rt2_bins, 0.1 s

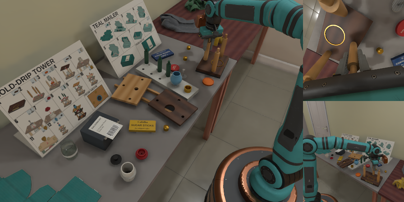R 626 -324 105, 1 -1 -100, 64 77 0, 23. Camera 210 736 821, 42 -55 -72, -80 -60 0

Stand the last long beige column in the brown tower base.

0 128 128 126 128 128 128 253
